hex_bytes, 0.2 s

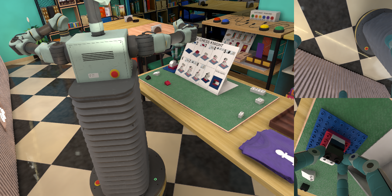R 179 599 1540, -9 99 -7, 62 0 -78, 18, tips 0 -40 146, 5 2 146, -5 2 147. L -555 449 1329, 0 100 0, 100 0 0, 142, tips 0 82 147, 71 -41 147, -71 -41 147. Base. Camera 702, -5 52 85, 100 10 0

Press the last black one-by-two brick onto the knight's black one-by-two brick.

8038108117F47F4802CA1800800800800800800800800800800800800800800800000800800800800800800800800800800800800
